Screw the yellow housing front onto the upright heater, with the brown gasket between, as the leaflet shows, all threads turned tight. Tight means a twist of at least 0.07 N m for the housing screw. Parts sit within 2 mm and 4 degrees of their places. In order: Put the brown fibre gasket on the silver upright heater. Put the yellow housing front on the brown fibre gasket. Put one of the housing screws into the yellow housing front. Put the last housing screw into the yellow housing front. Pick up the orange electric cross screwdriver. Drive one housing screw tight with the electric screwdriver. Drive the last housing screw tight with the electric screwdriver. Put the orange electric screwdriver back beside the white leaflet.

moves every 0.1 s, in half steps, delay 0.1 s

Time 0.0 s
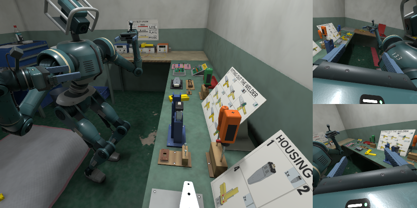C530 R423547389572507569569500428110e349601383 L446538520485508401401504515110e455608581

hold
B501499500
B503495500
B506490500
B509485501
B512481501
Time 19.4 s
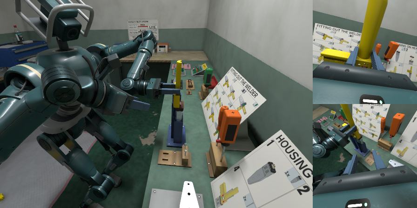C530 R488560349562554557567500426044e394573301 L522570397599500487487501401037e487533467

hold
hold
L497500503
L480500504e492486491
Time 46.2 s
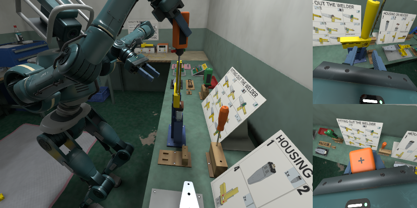C530 R524518393561577518529500404042e449529350 L497562410577550460453500412044e484522500

R500508500
R499508498
R498506501
R498506501
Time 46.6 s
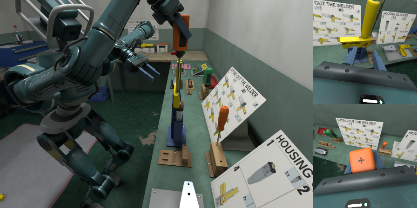C530 R525520393561577518529500404042e450531350 L497562410577550460453500412044e484522500

R500508500
R502510499
hold
hold
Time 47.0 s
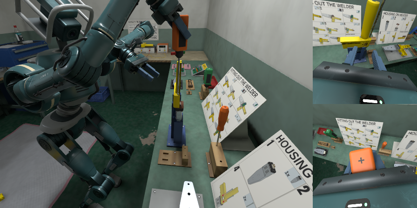C530 R524520393562577518530499404042e450531349 L497562410577550460453500412044e484522500

hold
hold
hold
hold
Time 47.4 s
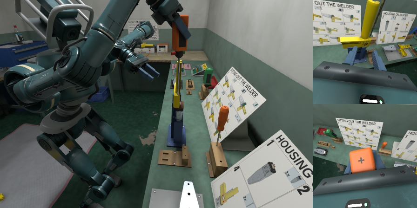C530 R524520393561577518530499404042e450531349 L497562410577550460453500412044e484523500

hold
hold
hold
hold
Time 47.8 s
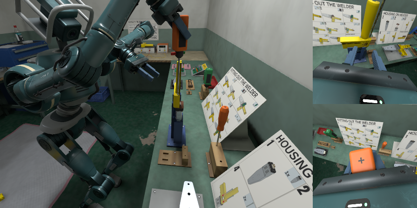C530 R524520393561577518530499404042e450531349 L497562410577550460453500412044e484523500

hold
hold
hold
hold
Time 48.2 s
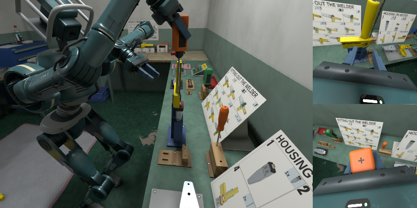C530 R524520393561577518530499404042e450531349 L497562410577550460453500412044e484522500

hold
hold
R503508500
hold
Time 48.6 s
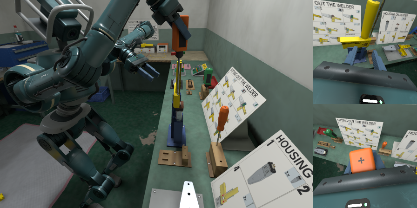C530 R524520393561577518530499404042e450531349 L497562410577550460453500412044e484522500

hold
hold
Re505512503
R503510500
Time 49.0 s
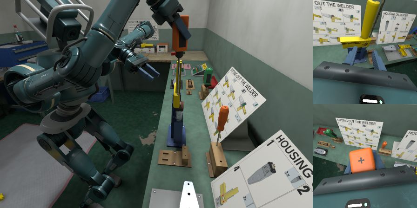C530 R524520393561577518529499404042e450531349 L497562410577550460453500412044e484522500

hold
hold
hold
hold
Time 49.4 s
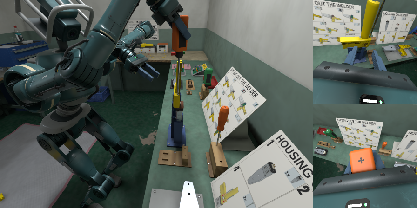C530 R524520393561577518530499404042e450532349 L497562410577550460453500412044e484522500

hold
hold
hold
hold
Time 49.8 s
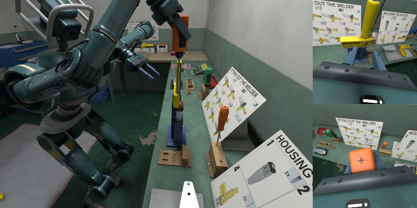C530 R524520393561577518530499404042e450532349 L497562410577550460453500412044e484522500

hold
hold
hold
hold
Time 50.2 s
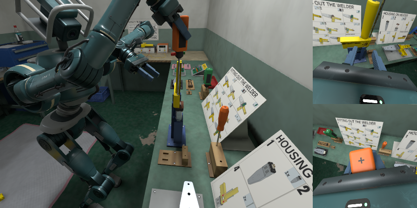C530 R524520393561577518529499404042e450532349 L497562410577550460453500412044e484522500

hold
hold
hold
hold
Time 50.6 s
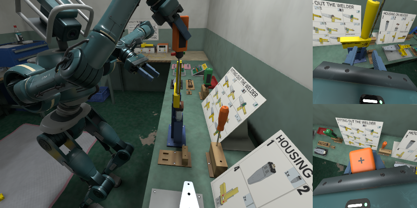C530 R524520393561577518529499404042e450532349 L497562410577550460453500412044e484522500

hold
hold
hold
R503508500
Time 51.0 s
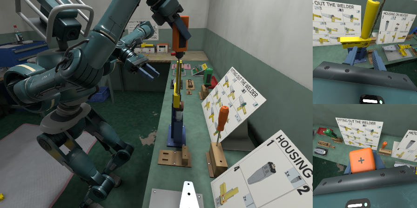C530 R524521393561577518529499404042e450532349 L497562410577550460453500412044e484522500

hold
hold
hold
hold
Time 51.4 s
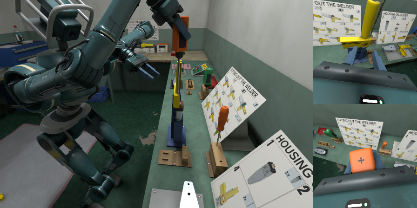C530 R524521393561577518530499404042e450532349 L497562410577550460453500412044e484522500

R503508500
hold
hold
hold
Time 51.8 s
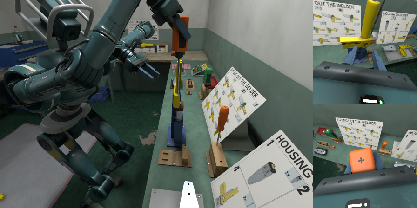C530 R524521393561577518530499404042e450532349 L497562410577550460453500412044e484522500

R503510500
hold
hold
hold
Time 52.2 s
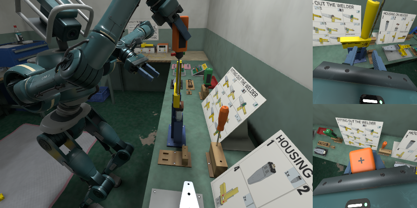C530 R524521393561577518530499404042e450533349 L497562410577550460453500412044e484522500

hold
hold
hold
hold
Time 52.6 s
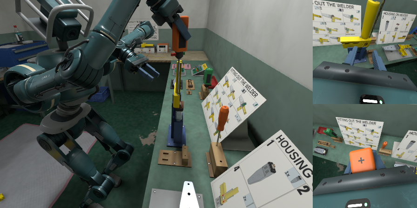C530 R524521393561577519531499405042e450533349 L497562410577550460453500412044e484522500

hold
R503510497501504502500
hold
hold
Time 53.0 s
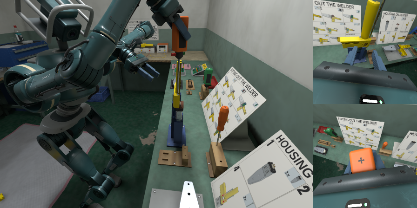C530 R524521393561577519532499405042e450533349 L497562410577550460453500412044e484522500

R504506499501498502500
R503500500501492502500
R501494502501492502500
R500488503500494500500
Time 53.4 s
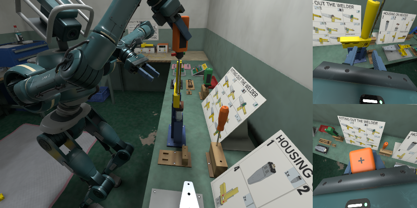C530 R524521393560577522535500406042e450533349 L497562410577550460453500412044e484522500

R498480501
R497478500
R486476499500504500500
R473478502498508501500
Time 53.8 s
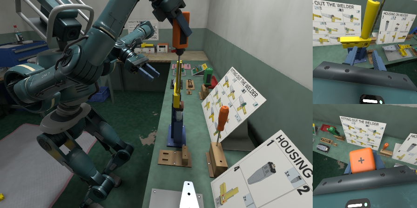C530 R524517393559577523536500407042e450530351 L497562410577550460453500412044e484522500

R468482518
R471488536
R489494552
R512498553
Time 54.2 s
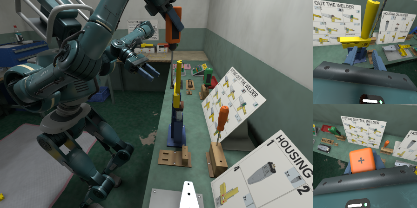C530 R518514399560578520533499406042e449528352 L497562410577550460453500412044e484522500

R531504545
R539506530
R527510513
R513510502
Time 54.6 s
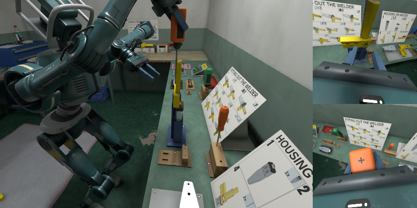C530 R525515407559578520533499406042e451525360 L497562410577550460453500412044e484522500

R503508497
hold
R498500501
hold
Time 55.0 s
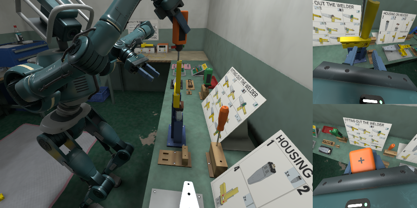C530 R526517407560578520533499406042e451526361 L497562410577550460453500412044e484522500

hold
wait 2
R502502493500504500500
R505506488499506498500
R504508489499506498500
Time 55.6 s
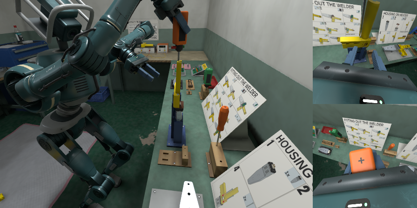C530 R526517406560578519532499405042e451527360 L497562410577550460453500412044e484522500

R502508496
R500508500
R500508500
R499506498
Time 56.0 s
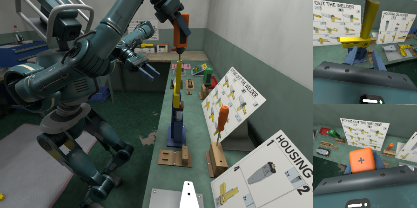C530 R526519405561577518530498405042e452528359 L497562410577550460453500412044e484522500

R500506500
R500508500
R500510500
hold
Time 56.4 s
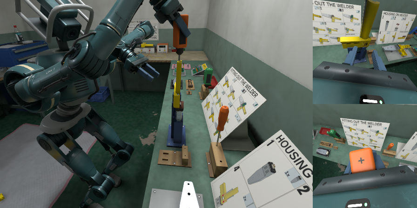C530 R526520405561577518530498405042e452529358 L497562410577550460453500412044e484522500

hold
hold
hold
hold
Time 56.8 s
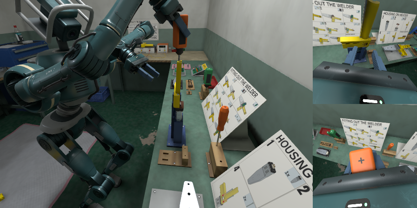C530 R526520405561577518530498405042e452529358 L497562410577550460453500412044e484522500

hold
hold
hold
hold
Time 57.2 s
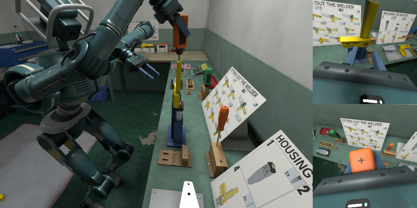C530 R526520405561577518530498405042e452529358 L497562410577550460453500412044e484522500

hold
R503510500
hold
hold
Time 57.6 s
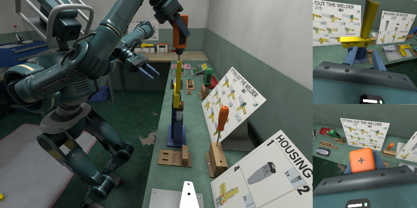C530 R526520405561577518530498405042e452529358 L497562410577550460453500412044e484522500

hold
hold
hold
R503510500
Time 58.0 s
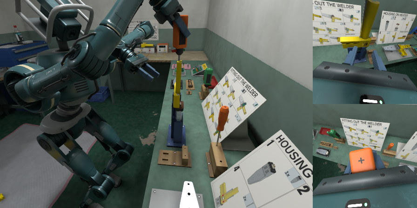C530 R526520405561577518530498405042e452529358 L497562410577550460453500412044e484522500

hold
hold
hold
hold
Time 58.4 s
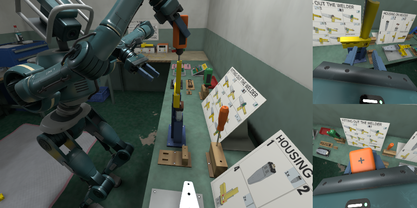C530 R526520405561577518530498405042e452529358 L497562410577550460453500412044e484522500

hold
hold
hold
R503510500
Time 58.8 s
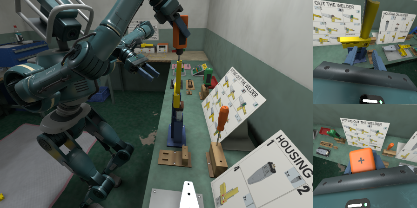C530 R526520405561577518530498405042e452529358 L497562410577550460453500412044e484522500

hold
hold
hold
hold
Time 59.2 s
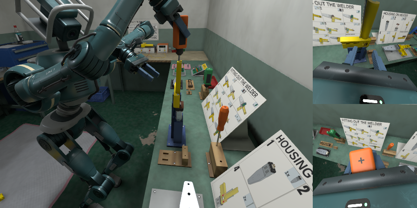C530 R526520405561577518530498405042e452529358 L497562410577550460453500412044e484522500

hold
hold
hold
hold
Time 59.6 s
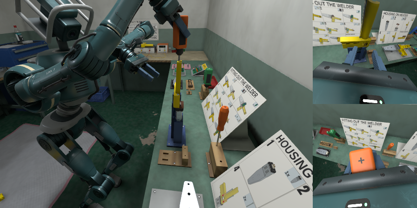C530 R526520405561577518530498405042e452529358 L497562410577550460453500412044e484522500

hold
R502510499
hold
hold
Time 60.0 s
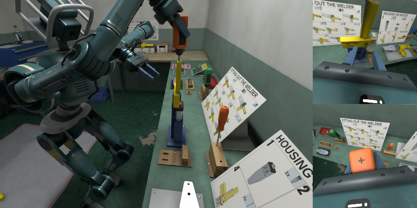C530 R526520405561577518530498405042e452529358 L497562410577550460453500412044e484522500

hold
hold
hold
R503510500
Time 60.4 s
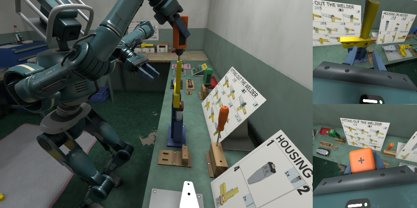C530 R526521405561577518530498405042e452530357 L497562410577550460453500412044e484522500

hold
hold
hold
hold
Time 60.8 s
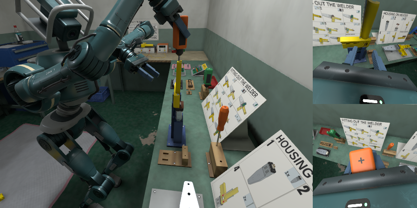C530 R526521405561577518530498405042e452530357 L497562410577550460453500412044e484522500

hold
hold
R503510500
hold
